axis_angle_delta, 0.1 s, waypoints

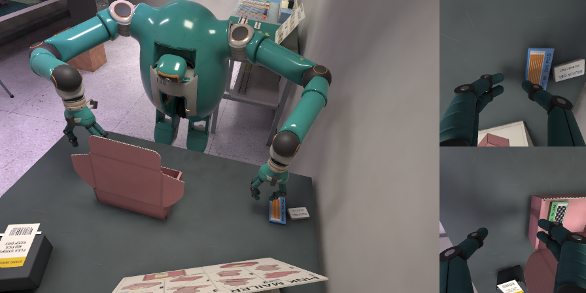R 485 -171 934, 8 8 -99, 0 100 8, 84, tips 0 -51 146, 12 50 147, -12 49 147. L 473 434 875, 1 0 -100, 1 100 0, 30, tips 0 24 146, 12 -23 147, -12 -23 147. Base. Camera 1017 300 1558, -73 -6 -68, -19 97 12

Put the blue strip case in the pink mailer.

right position: 0.0 0.0 -0.1; gripper: 8.4; thumb: 0.0 0.0 0.0; index: 0.0 0.0 0.0; middle: 0.0 0.1 0.0
left position: -1.2 2.0 -0.3; rotation: -0.43 -0.14 -0.89 0.1; gripper: 7.1; thumb: 0.0 2.1 0.0; index: 0.0 -2.1 0.0; middle: 0.0 -2.1 0.0
base: 0.0 0.0 0.0
